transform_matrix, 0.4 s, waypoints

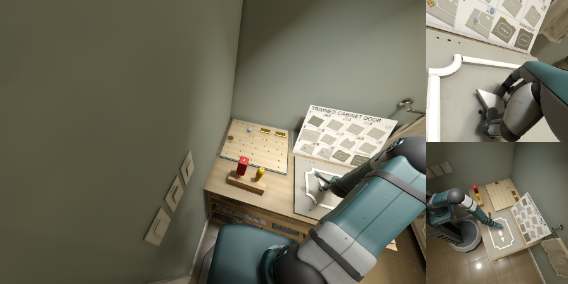R 507 -273 30, 9 10 -99, 72 -69 0, 13, tips 18 27 107, 18 65 108, 6 45 63. Base. Camera 13 194 837, 60 18 -78, 28 -96 0
matrix: 0.684 0.724 0.089 0.507 0.717 -0.690 0.095 -0.273 0.130 -0.001 -0.991 0.030; gripper: 0.013; thumb: 0.018 0.027 0.107; index: 0.018 0.065 0.108; middle: 0.006 0.045 0.063
base: 0.000 0.000 0.000

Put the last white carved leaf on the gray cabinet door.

matrix: 0.685 0.724 0.085 0.504 0.717 -0.690 0.095 -0.274 0.127 -0.003 -0.992 0.025; gripper: 0.000; thumb: 0.018 0.031 0.105; index: 0.019 0.060 0.106
